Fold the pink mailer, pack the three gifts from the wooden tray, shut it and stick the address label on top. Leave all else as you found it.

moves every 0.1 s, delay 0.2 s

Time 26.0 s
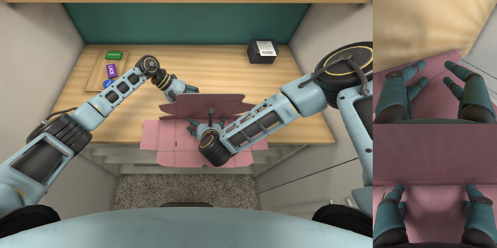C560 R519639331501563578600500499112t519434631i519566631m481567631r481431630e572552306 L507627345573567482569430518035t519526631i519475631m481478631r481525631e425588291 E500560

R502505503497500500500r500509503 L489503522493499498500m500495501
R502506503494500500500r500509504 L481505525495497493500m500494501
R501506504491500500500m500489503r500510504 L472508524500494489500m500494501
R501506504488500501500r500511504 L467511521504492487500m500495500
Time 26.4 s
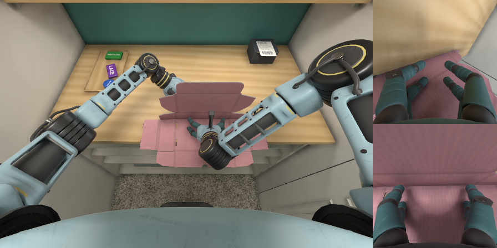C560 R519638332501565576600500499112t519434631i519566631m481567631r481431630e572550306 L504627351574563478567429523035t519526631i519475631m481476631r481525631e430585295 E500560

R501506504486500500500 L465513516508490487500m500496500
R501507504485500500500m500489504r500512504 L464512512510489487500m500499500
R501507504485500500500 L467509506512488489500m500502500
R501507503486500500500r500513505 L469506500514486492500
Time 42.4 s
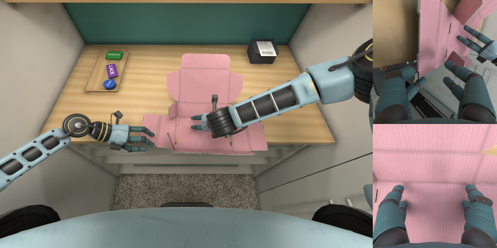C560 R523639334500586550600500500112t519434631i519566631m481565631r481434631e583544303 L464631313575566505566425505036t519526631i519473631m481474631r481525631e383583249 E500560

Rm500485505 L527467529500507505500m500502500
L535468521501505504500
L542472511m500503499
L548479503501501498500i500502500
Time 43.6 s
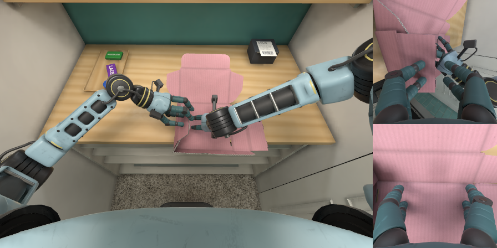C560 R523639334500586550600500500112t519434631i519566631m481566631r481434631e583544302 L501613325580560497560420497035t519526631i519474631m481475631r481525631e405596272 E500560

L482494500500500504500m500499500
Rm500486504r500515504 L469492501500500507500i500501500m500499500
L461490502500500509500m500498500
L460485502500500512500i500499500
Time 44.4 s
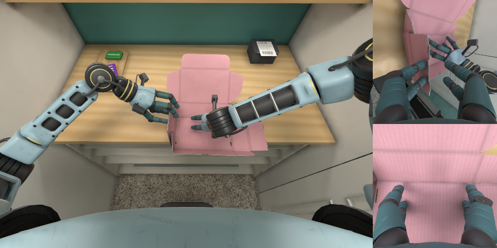C560 R523639334500586550600500500112t519434631i519566631m481565631r481434631e583544302 L483607325569572498572431497035t519526631i519475631m481474631r481525631e396586273 E500560

Rr500514504
Rm500487504 L501497500
hold
hold
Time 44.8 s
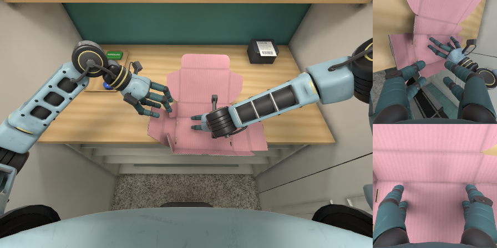C560 R523639334500586550600500500112t519434631i519566631m481565631r481434631e583544302 L481601325561579498579439497035t519526631i519475631m481474631r481525631e396584276 E500560

R502500499t500512500i500488500m500485501r500516501e502505499 L504500499502500502500t500512500i500488500m500488500r500512500
R502492498m500487500r500513500e508503497 L507501499504500505500t500524500i500476500m500476500r500524500
R502477495500502500500t500510500i500489500r500512500e512495495 L510501498506499509500t500533500i500467500m500467500r500534499e507498510
R504463491499503500500t500510499i500490499m500491499r500510499e513483493 L512500497507499511500t500528500i500469500m500469500r500531499
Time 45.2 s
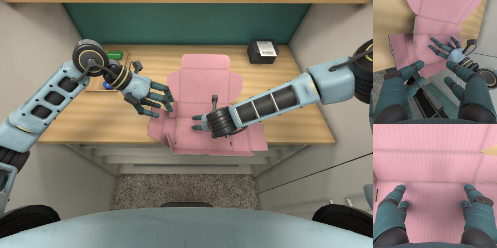C560 R523638333500587550600500500095t519445632i519556632m481555632r481445632e584545301 L482602325558581500581442496067t519543632i519460632m481459632r481540632e397584276 E500560

R511453487495503501500t500511499i500490499m500490499r500510499 L513500495509498512500t500517499i500480499m500480499
R519451487490502503500t500511500i500489500m500489500r500511500 L513500495509498513500t500507499
R528461489488500508500t500512500i500488500m500488500r500512500 L515502496509498513500
R534475493487498513500t500512500i500488500m500488500r500512500 L516503497509498513500
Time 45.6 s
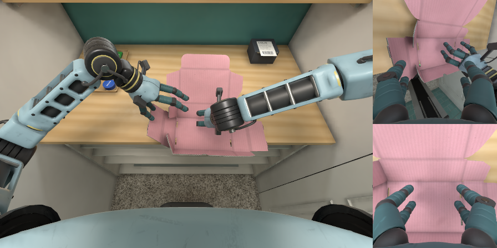C560 R526624330500589545600501497074t519456631i519546631m481545631r481455631e592537297 L486602324547588509588453493112t519565631i519435632m481435631r481565631e401582281 E500560

R537487497488498517500t500512500i500488500m500489500r500512500e557508450 L518505498510498513500
R537494499489498519500t500511500i500488500m500488500r500512500e552519447 L519507499510498513500
R536498500490498520500t500505500i500494500m500495500r500505500 L520509500510497513500
R535500500490498520500t500504500i500495500m500495500r500505500 L522512502510497513500
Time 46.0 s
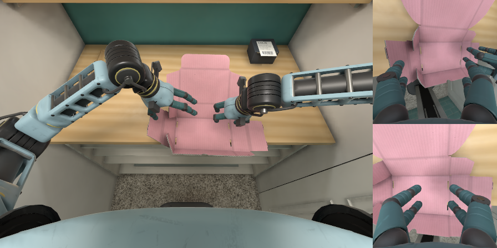C560 R538617328483593531598519498045t519470631i519532631m481532631r481469631e611537280 L491603324532593520595470490112t519566631i519435631m481434631r481566631e407581287 E500560

R535500500491498520500t500504499i500495499m500494499r500505499 L524515503510496512500
R534499500491498520500t500512497i500482495m500482495r500518495 L526518505510496512500
R534500500491498520500t500504499i500493498m500493498r500507498 L526521506510496512500e535493516
R534501501491498520500t500497501i500502501m500503501r500497501 L526525507510496511500e533486517
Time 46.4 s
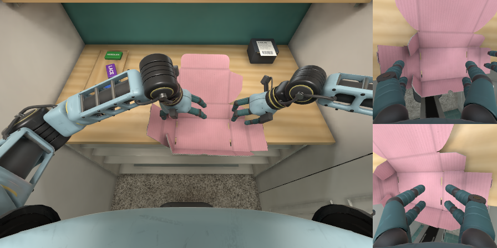C560 R550617328459589519590543496029t519478630i519523630m481523630r481477630e622544263 L499608326516593533599486492112t519566631i519434631m481434631r481566631e419581294 E500560

R533504504493498520500 L521530509509497508500e526486514
R530506508495499521500 L515535509507498505500e520495507
R527510512498501521500 L509537509505499503500
R524513516500502521500 L505537508504499501500
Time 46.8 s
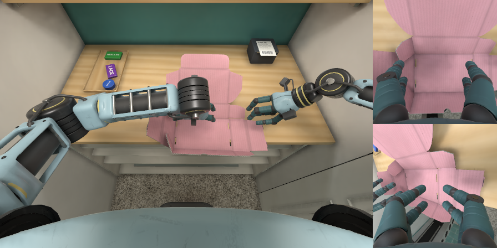C560 R562618329437577510577564493033t519475631i519524631m481525631r481476631e623548258 L507619330503590543600499496112t519566631i519435631m481434631r481566631e429577299 E500560

R521517520502504521500 L503534508
R517520523502504521500 L502529506502500499500
R506521527499504520500 L500524503
R493520530495503517500 L499520501
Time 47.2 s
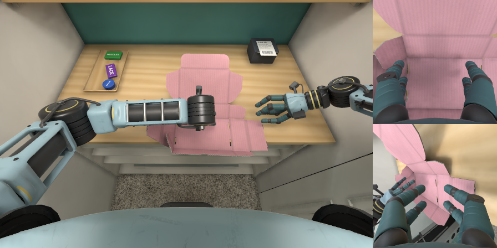C560 R570624336419558513557581490034t519475631i519525631m481525631r481475631e621553263 L509631333501588547600500497112t519566631i519435631m481434631r481566631e432580297 E500560

R481516528492502512500 L498518500500500500500
R477511522492501507500 L498516499
R482505512 L499513498
R490501504498500501500 L499509498
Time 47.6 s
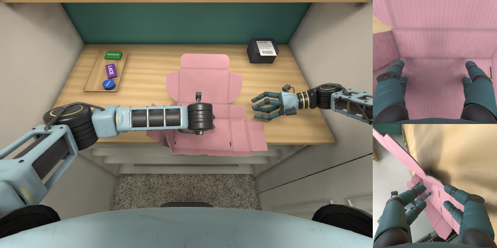C560 R566630346411544510542589482034t519475631i519525631m481525631r481475631e612561277 L509638333501588547600500497112t519566631i519435631m481434631r481566631e433582296 E500560

L499506498
hold
hold
R499500500 Lm500501501
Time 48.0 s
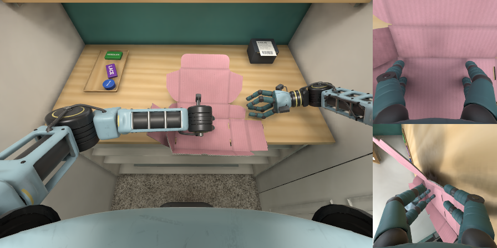C560 R564630348410543510541589481034t519475631i519525631m481525631r481475631e611563279 L509639334502588547600500496112t519566631i519435631m481433630r481566631e433583296 E500560

Re500505498 L499506498
Re501512494
Re501518491
Re501521488
Re499523489 Lm500502501
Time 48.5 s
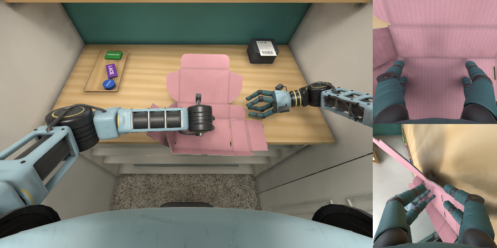C560 R564630348410543510541589481034t519475631i519525631m481525631r481475631e611566277 L510639334502588547600500496112t519566631i519435631m481433631r481566631e433583296 E500560

Re498522489 Lr500501500
Re496522490
Re494523491
Re492524492 Lm500503501
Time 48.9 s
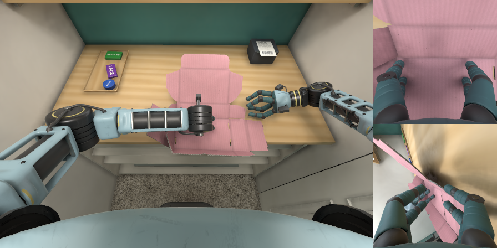C560 R564631348411544509541589480034t519475631i519525631m481525631r481475631e611574273 L510639334502588547600500496112t519566631i519435631m481433631r481565631e433583296 E500560

Re490525492
Re488526493
Re485526494 Lm500503501r500501500
Re482526496
